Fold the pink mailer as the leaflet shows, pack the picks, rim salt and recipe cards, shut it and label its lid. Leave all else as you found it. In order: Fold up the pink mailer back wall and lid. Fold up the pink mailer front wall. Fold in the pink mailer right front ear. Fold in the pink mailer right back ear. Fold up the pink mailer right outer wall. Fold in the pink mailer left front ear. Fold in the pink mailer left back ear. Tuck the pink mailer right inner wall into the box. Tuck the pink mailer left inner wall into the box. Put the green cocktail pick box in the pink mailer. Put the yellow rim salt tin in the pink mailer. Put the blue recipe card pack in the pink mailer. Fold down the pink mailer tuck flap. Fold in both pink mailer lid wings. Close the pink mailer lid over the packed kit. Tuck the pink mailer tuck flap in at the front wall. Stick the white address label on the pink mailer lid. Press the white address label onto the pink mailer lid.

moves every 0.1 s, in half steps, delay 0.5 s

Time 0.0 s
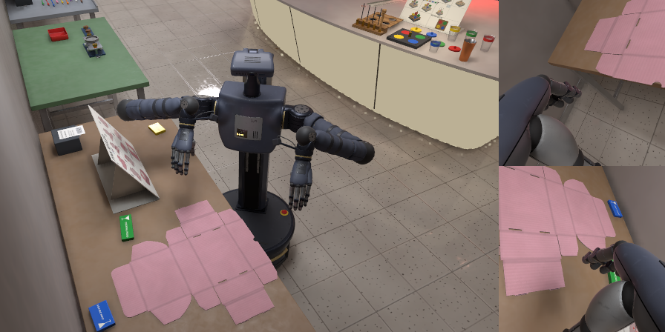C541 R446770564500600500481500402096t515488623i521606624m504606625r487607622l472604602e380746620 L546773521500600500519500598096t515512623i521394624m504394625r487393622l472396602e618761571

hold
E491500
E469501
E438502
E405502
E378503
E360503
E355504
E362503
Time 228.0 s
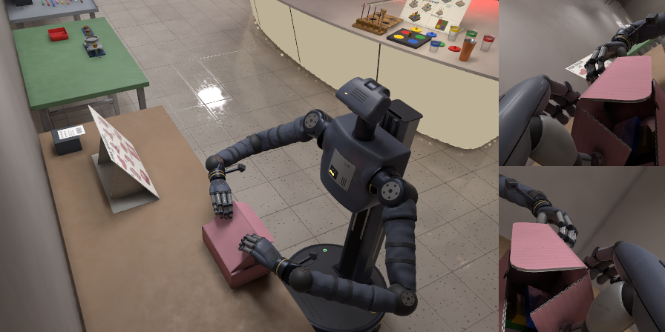C541 R486785509515571431516429431066t515506624i521586626m504586625r488587622l473589609e513791621 L507785468452570552548571448058t514490624i520417625m504418626r487423622l473420610e617785421

R496490509t501504501
R490478522i500499500m500498500r500498500
R496470527505510498500t500506500i500498500m500499500r500494500l500494500e496470536
R511472523514522498500t500508500i500497500m500498500r500497500l500496500
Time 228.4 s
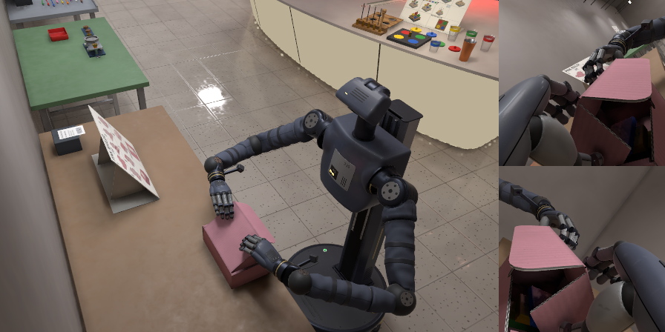C541 R486786509516571431516429431065t515506624i521586626m504586625r488587622l473589609e513791621 L507786468452571552548571448058t515490624i520416625m504418626r487423622l473420610e616785421

R522474519518528500500t499508499i500496500m500498500l500498500
R525474517518528500500t499498500i500499500l500502500
R524474518518530500500l500501500
R524476518521530499500
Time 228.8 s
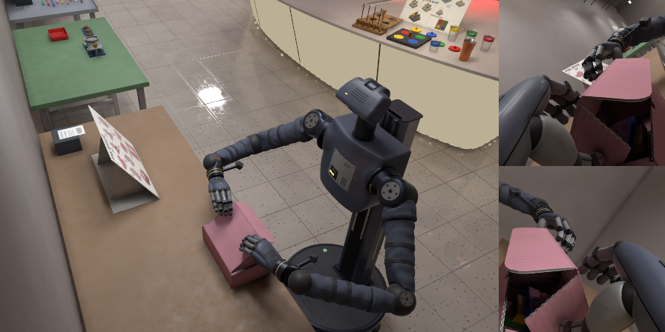C541 R485782512514572432514430430061t516510625i521585626m504585625r488585622l473587610e513788624 L507786468452571552548571448058t515490624i520416625m504418626r487423622l473420610e616785421

R524474518519530498500
R522476515519530498500
R520480510520528496500
R515482501520528494500
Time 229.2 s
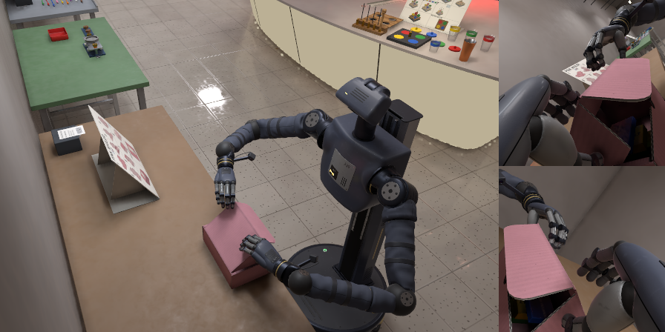C541 R489777516502580439500439420055t515514625i521583626m504584625r488583622l473586610e512779633 L508786468452571552548571448058t515490624i520416625m504418626r487423622l473420610e616785421

R512486488520530494500
R511490477521530492500
R511494468520528492500
R509498462520528492500
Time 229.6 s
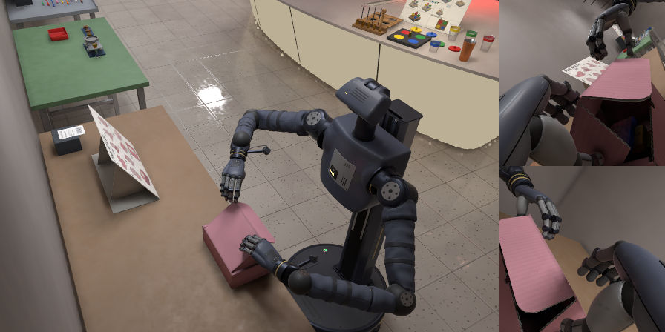C541 R494772520490588454478453414058t515510625i521583626m504583625r488584622l473586609e510767638 L508786468452571552548571448058t515490624i520416625m504418626r487423622l473420610e616785421

R513502455518526491500
R519506447518524491500
R522512444514522494500
R522516444510518494500
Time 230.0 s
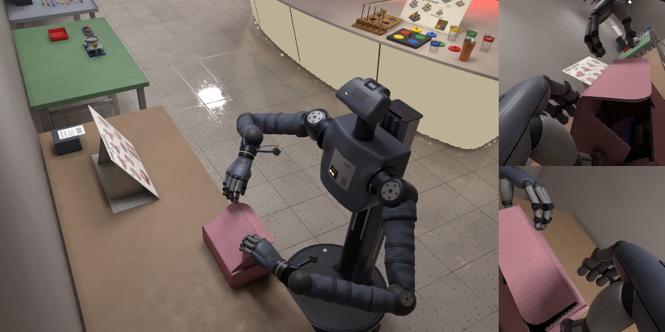C541 R496770516487595471458468415058t515510625i521583626m504583625r488584622l473586609e502766624 L508786468452571552548571448058t515490624i520416625m504418626r487423622l473420610e616785421

R518520458506514496500
R513524473504508497500 L499500502
R506526487e503508488 L499494493
R502526496e503506504 L494484480
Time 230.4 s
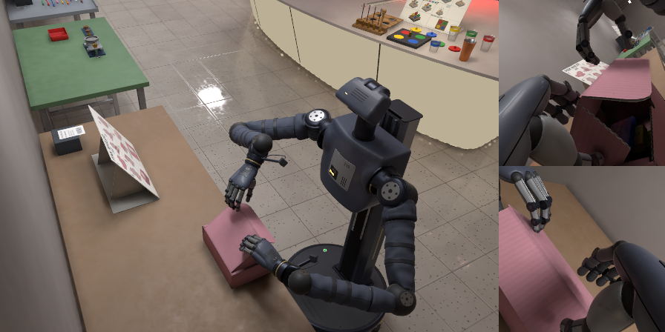C541 R500772506489598485441481422058t515510625i521583626m504583625r488584622l473586609e495764602 L508786468452571552548571448058t515490624i520416625m504418626r487423622l473420610e616785421

R500518500500500500500 L471486468492504494500t500503501i500499501m500497500r500497500l499497500
L438498463484510483500t500511501i500490501m500489500r500486501l499488498e415462497
L417508460478512476500t500517500i500486501m500482500r500479501l500483496
Ri501499500 L412510462475512474500t500515499i500485500m500483500r500480499l500483495
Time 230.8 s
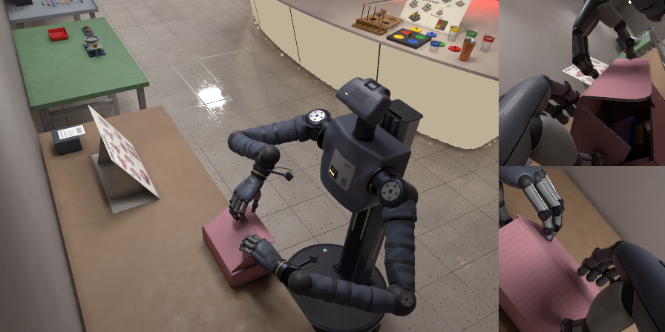C541 R503777500491599489435486425058t515510625i521583626m504583625r488584622l473586609e495765592 L508786467452571552548571448058t515490624i521416625m504418626r487423622l473420610e616785421

L417516484475514477500i500490499r500487499
Rt500501500r500496500l500496500 L422524509477516478500r500494499l500495498
Rt500506500i500497500m500498500r500495500l500495500 L426536533479518479500l500498499
Rt500507500i500496500 L431540547482518482500
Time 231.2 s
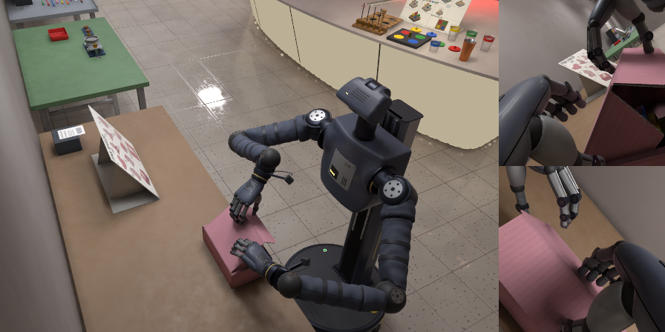C541 R503779499490599489435485426059t515510625i521584625m504583625r488584622l473586609e495766593 L497785459463580548551560438078t515500626i521407626m504408626r487410623l472409608e601778421

Rt500507499m500498500l500498500 L445544555486514489500
Rt500506499i500495500m500497500r500497500l500497500 L461544559490508493500
Rt500503500r500497500l500497500 L478544556
Rt500501500r500497500l500497500 L487540551e491516518
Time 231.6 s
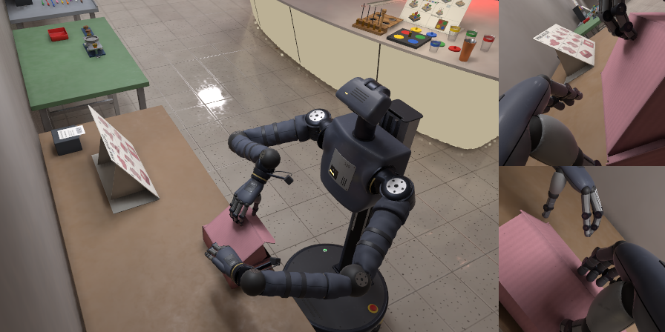C541 R503779499490599489435485426058t515510625i521584625m504583625r488581622l473582610e495766593 L480791460484591537551540424096t515508624i521398625m503398626r487397622l472399604e575768431

R499508502492500507500t500499500i500497500 L501530540
R496514503481500516500 L512516526
R495520502477500520500t500499500 L514506513
R491522500477500520500
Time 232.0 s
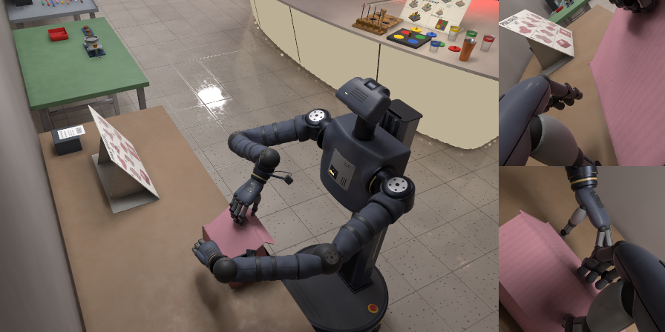C541 R503779499491599489435485426050t516516624i521583625m504580625r488577622l473579609e495766593 L472800472492595531547531417096t515509624i521398625m503398626r487397622l472398604e561765445

R488522497481500516500t499499500
R485522495488500512500t499499500
R485524495494500508500m500501500r500503500l500503500
R488526497496500505500t499496500i500504500m500504500r500508500l500506500
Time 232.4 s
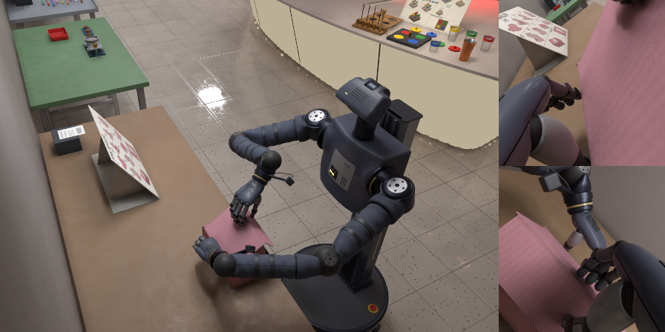C541 R502781499481596478437472428050t516515624i521580625m504579625r488575622l473577609e497770598 L473805478492595531547531418096t515509624i521398625m503398626r487397622l472398604e563769444

R496526498500500500500l500506500
R504526502506500496500t499497500i500504500l500505500
R508522502515500487500l500503500 Li501500500
R505516503524500478500l500502500
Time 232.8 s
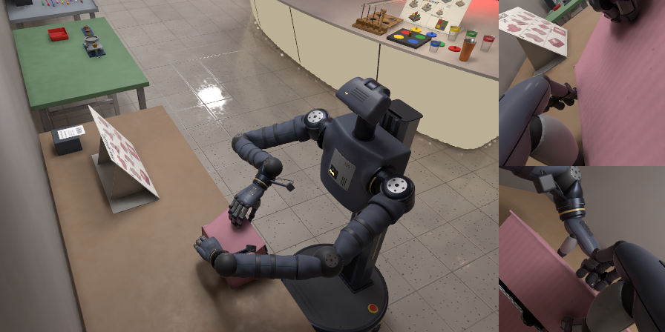C541 R499785498473591469440459431052t516513624i521580625m504579625r488576622l473578609e500776603 L473805478492595531547531418096t515509624i521398625m503398626r487397622l472398604e563769443

R503512499528500474500t499502500i500499500 Lt501500500i501500500
R501512498530500474500t500502500e484470464
R501512498526500477500i500499500
R499512497524500478500
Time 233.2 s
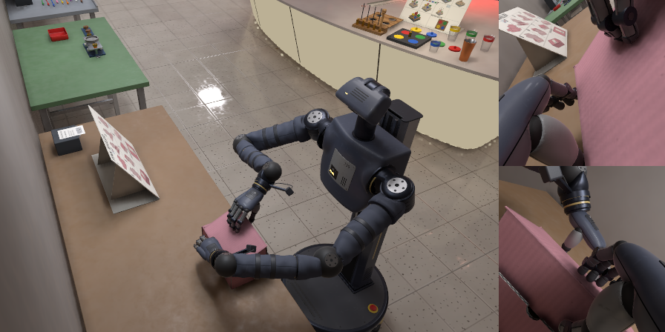C541 R500790499477593473438464430062t516507624i521585625m504584625r488583622l473585610e500777602 L473805478492595531547531418096t515509624i521398625m503398626r487397622l472398604e563769444

R499512497520500481500i500499500
R499512497519500484500m500498500
R498510499513500491500
hold
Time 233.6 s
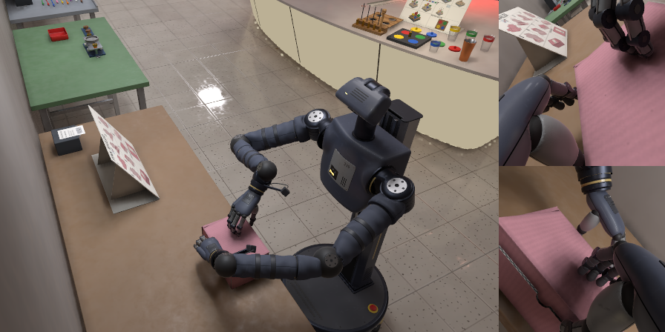C541 R501792499494600493434491425060t515510624i521584625m504584625r488583622l473586610e497772595 L473805478492595531547531418096t515508624i521398625m503398626r487397622l472398604e563769443

hold
R501506503501500498500m500498500
R501500503 L500494500
R505480504 L498474499i499500500
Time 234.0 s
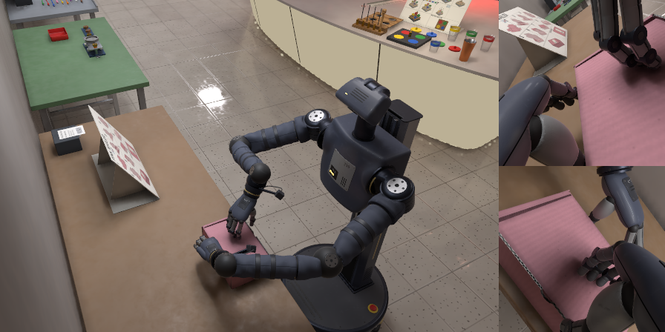C541 R501794499505600506434508425059t515510624i521583625m504584625r488583622l473586610e497770589 L473805478492595531547531418096t515509624i521398625m503398626r487397622l472398604e563769443

R507460512 L496452498
R507454532499496502500m500501500 L496444498
R503462555496492503500 L499444497
R499478577496490503500 L504444495499496497500i501500500
R494490590497490501500 L517448493497490496500
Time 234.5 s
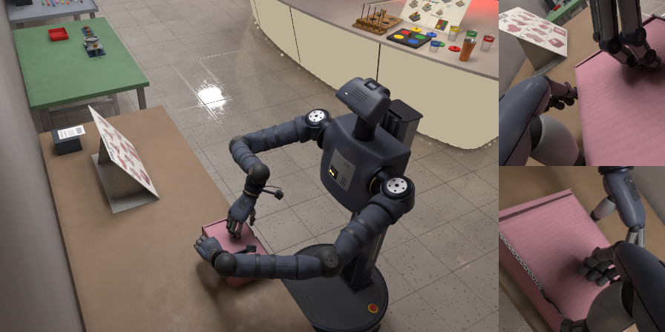C541 R501794499506600507434509425058t515510624i521584625m504582625r488583622l473586610e496769589 L473804478492595531547531418096t515509624i521398625m504398626r487397622l472398604e563768443

R494494590497488501500 L546464487494482495500e554494439
R494496586496488503500 L571480481492474494500e583500420
R496496587496488503500 L586492477492470494500
R494496590496488503500 L593496478493468492500
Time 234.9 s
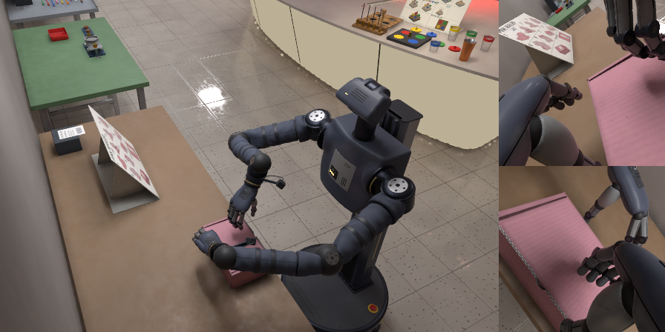C541 R502785508504600505437507422058t515510624i521583625m504583625r488583622l473586610e496766599 L472792477492595531548531418096t515509624i520398625m503398626r487397622l472398604e563763441

R493496594496488503500 L594496481493468492500
R493496588496488503500 L593496482491468491500
R498498555 L592496480491468491500
L593496478491466491500
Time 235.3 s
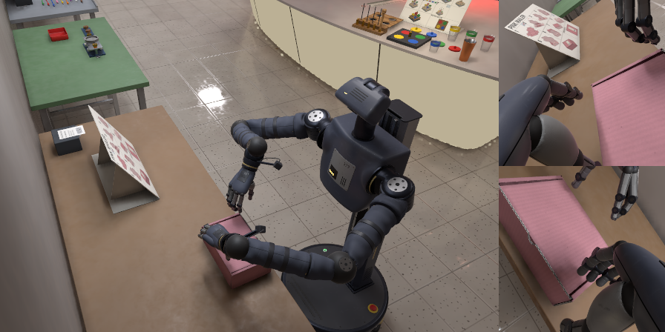C541 R500784525502600503443504418059t515510624i521583625m504583625r488583622l473586610e499766617 L481786474492596526559525423096t515509624i521398625m503397626r487397622l472398604e573762431

R498500499 L591500477492466489500
L588498478492468489500
L590496479491468491500e581470484
L592496480491468491500
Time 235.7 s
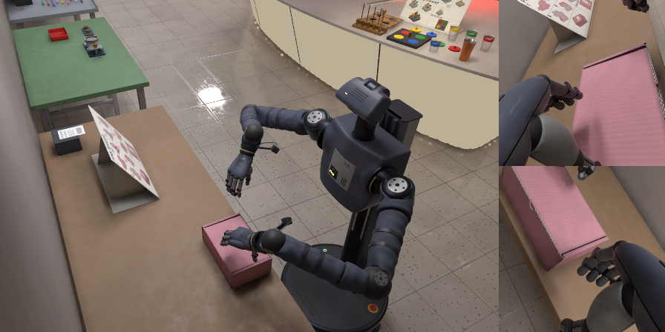C541 R499783544500600500451500413059t515510624i521583625m504583625r488583622l473586610e511761642 L501785469491598517577517439096t515509624i521398625m504397626r487397622l472398604e594760417

L590496479491466491500
L583498480491468491500
L551498487495482493500
L518498495
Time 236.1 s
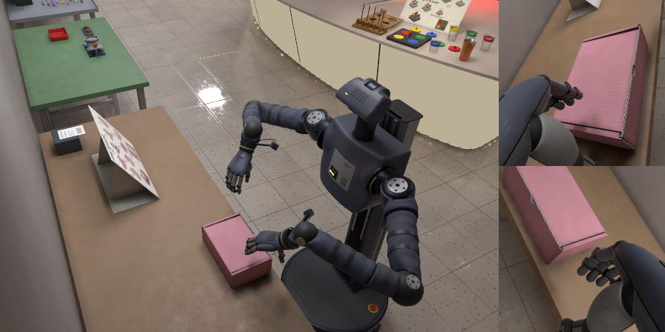C541 R499783546500600500452500413059t515510624i521583625m504583625r488583622l473586610e513760644 L523784464495600507592508462096t515509624i521398625m504397626r487397622l472398604e617754410

L500500500
L497502501500500500500
hold
hold
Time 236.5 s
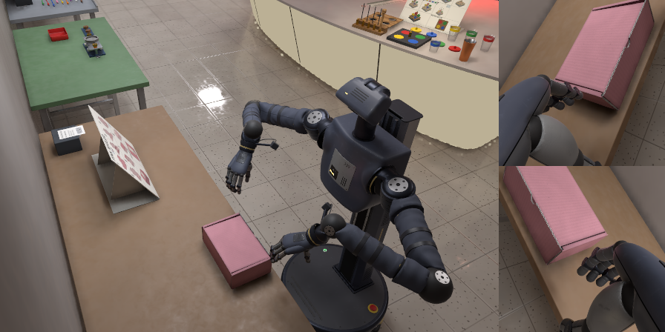C541 R499783546500600500452500413059t515510624i521583625m504583625r488583622l473586610e513760644 L542784459499600500599501485096t515509624i521398625m504398626r487397622l472398604e632750410

hold
B500500496
B500500490
L500498500 B500500483
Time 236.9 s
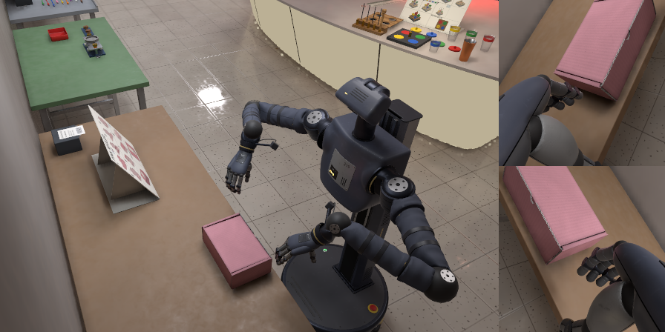C541 R499783546500600500451500413059t515510624i521583625m504583625r488583622l473586610e513760644 L542784459500600500599500485096t515509624i521398625m504397626r487397622l472398604e632750410

B500500476
R501500503 B500500469
L499500502 B500500462
B500500456
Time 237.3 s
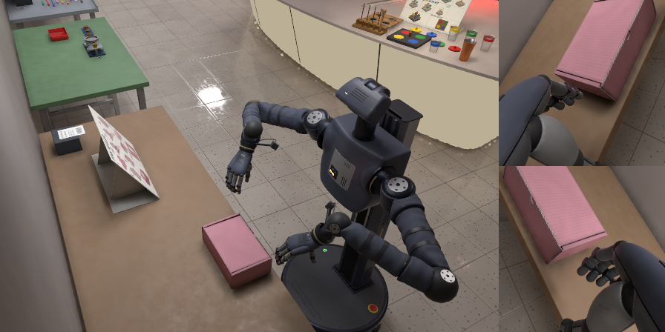C541 R499783547500600500451500413059t515510624i521583625m504583625r488583622l473586610e514760646 L542784460500600500599500484096t515509624i521398625m504397626r487397622l472398604e630750410

R499500502 L499500502 B500500450
B500500445
B500500439
B500500435
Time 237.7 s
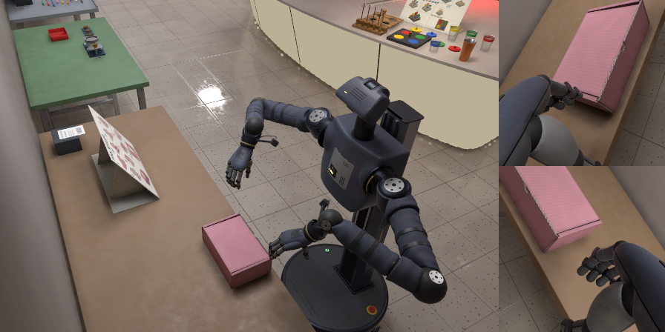C541 R499783556500600500444500417059t515510624i521583625m504583625r488583622l473586610e523760654 L535784466500600500597500477096t515509624i521398625m504397626r487397622l472398604e617750409

B500500430
B500500427
L500500502 B500500423
B500500421
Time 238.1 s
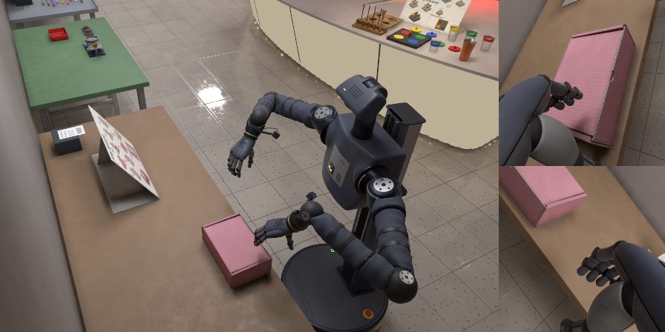C541 R501783575500600500432500427059t515510624i521583625m504583625r488583622l473586610e541760668 L523784479500600500593500462096t515509624i521398625m504397626r487397622l472398604e594750411

R502500502 B501500418
B501500416
B500500415
B500500415
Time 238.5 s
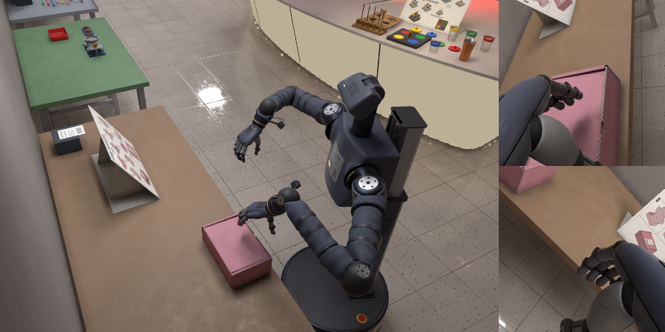C541 R509783598500600500418500443059t515510624i521583625m504583625r488583622l473586610e569760682 L510784501500600500582500443096t515509624i521398625m504397626r487397622l472398604e564750419

B500500415
B500500416
B500500418
B500500419
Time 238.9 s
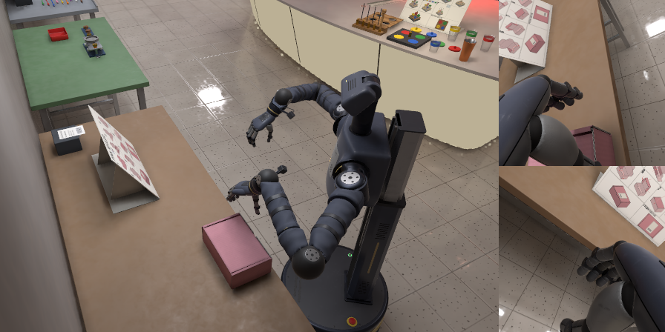C541 R524783623500600500406500465059t515510624i521583625m504583625r488583622l473586610e603760689 L501784529500600500566500425096t515509624i521398625m504397626r487397622l472398604e533750436

B500500421
B500500425
B500500429
R499500498 B500500433
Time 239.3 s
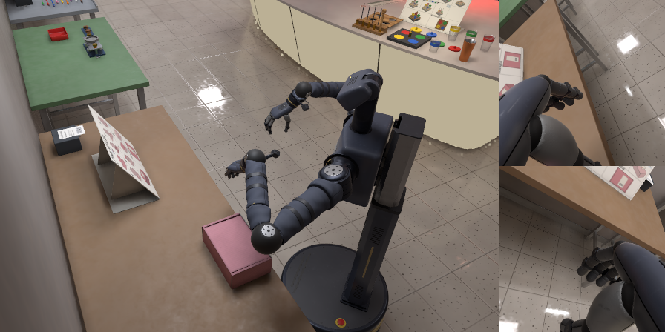C541 R546783644500600500401500489059t515510624i521583625m504583625r488583622l473586610e639760688 L499784558500600500545500411096t515509624i521398625m504397626r487397622l472398604e507750460

B501500437
B501500443
L498500499 B500500448
B500500454
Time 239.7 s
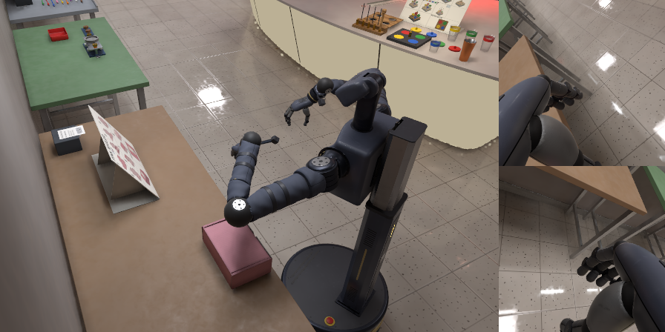C541 R570783658500600500401500513059t515510624i521583625m504583625r488583622l473586610e669760679 L504784585500600500523500403096t515509624i521398625m504397626r487397622l472398604e489750487

B500500460
R498500499 B500500467
R497500501 B500500473
B500500480
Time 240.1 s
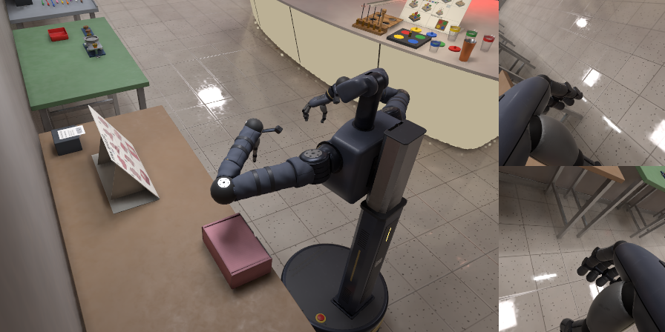C541 R590783664500600500405500531059t515510624i521583625m504583625r488583622l473586610e691760668 L512784605500600500505500400096t515509624i521398625m504397626r487397622l472398604e480750510

B500500487
R498500499 L499500497
B502500499
L498500499 B506500500
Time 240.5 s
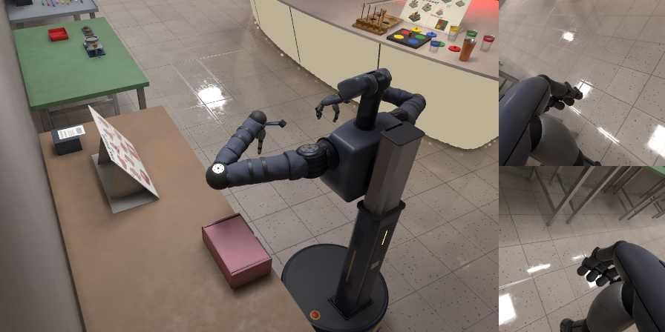C541 R603783666500600500409500541059t515510624i521583625m504583625r488583622l473586610e703760660 L519784616500600500493500400096t515509624i521398625m504397626r487397622l472398604e477750525

B512500500
B518500500
B524500500
R499500502 B529500500
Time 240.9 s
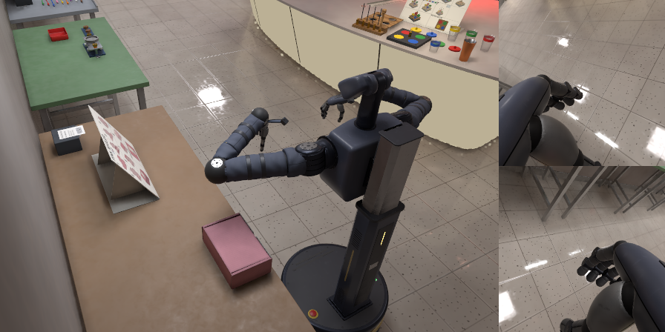C541 R607783667500600500410500544059t515510624i521583625m504583625r488583622l473586610e705760658 L522784619500600500490500401096t515509624i521398625m504397626r487397622l472398604e476750528

B534500500
B539500499
B544500499
B548500500
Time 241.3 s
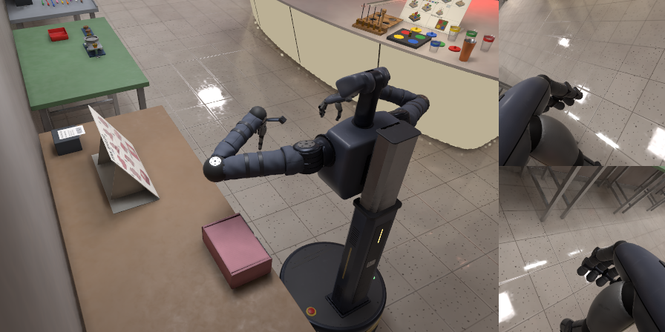C541 R604783672500600500410500544059t515510624i521583625m504583625r488583622l473586610e701760664 L518784624500600500490500401096t515509624i521398625m504397626r487397622l472398604e473750534

B552500500
B556500500
B560500500
B563500500
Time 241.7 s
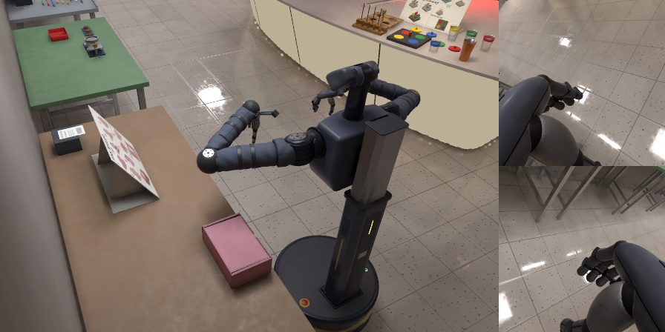C541 R596783685500600500410500544059t515510624i521583625m504583625r488583622l473586610e693760679 L511784638500600500490500401096t515509624i521398625m504397626r487397622l472398604e465750549

B566500500
B569500500
B571500500
B572500500
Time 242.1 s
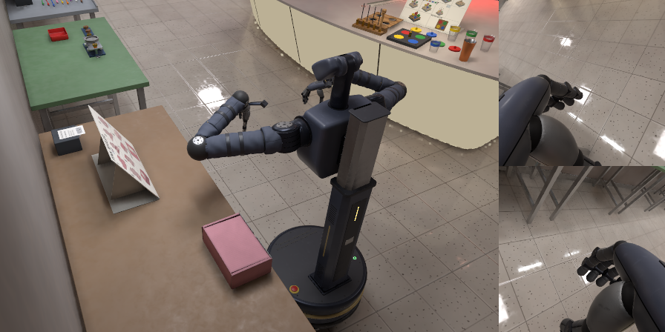C541 R585783706500600500410500544059t515510624i521583625m504583625r488583622l473586610e681760700 L500784658500600500490500401096t515509624i521398625m504397626r487397622l472398604e453750569

B573500500
B574500500
B575500500
B575500500
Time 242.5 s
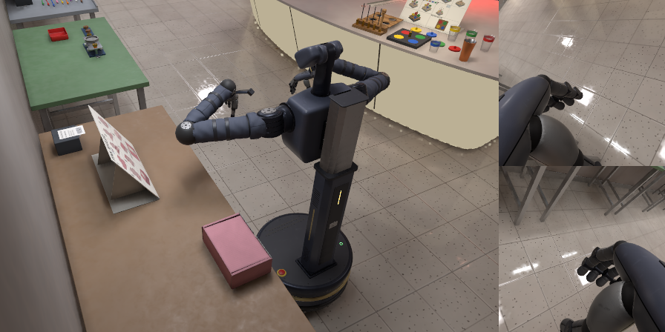C541 R570783731500600500410500544059t515510624i521583625m504583625r488583622l473586610e667760726 L485784683500600500490500401096t515509624i521398625m504397626r487397622l472398604e439750595

B574500500
B573500500
B572500500
B571500500
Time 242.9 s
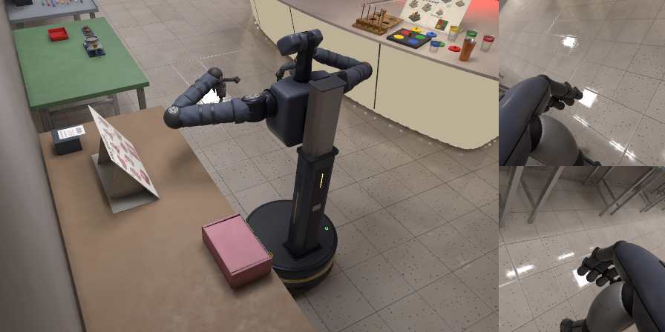C541 R555783759500600500410500544059t515510624i521583625m504583625r488583622l473586610e651760754 L470784711500600500490500401096t515509624i521398625m504397626r487397622l472398604e423750623

B568500500
B566500500
B563500500
B559500500
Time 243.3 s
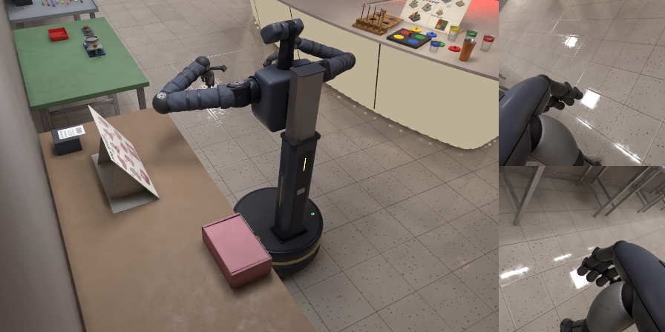C541 R539783787500600500410500544059t515510624i521583625m504583625r488583622l473586610e636760781 L454784739500600500490500401096t515509624i521398625m504397626r487397622l472398604e407750651

B556500500
B552500500
B548500500
B543500500
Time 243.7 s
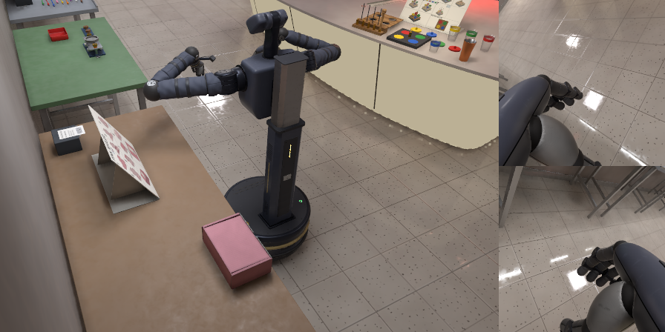C541 R525783813500600500410500544059t515510624i521583625m504583625r488583622l473586610e622760806 L440784765500600500490500401096t515509624i521398625m504397626r487397622l472398604e393750676

B538500500
B533500500
B529500500
B523500500
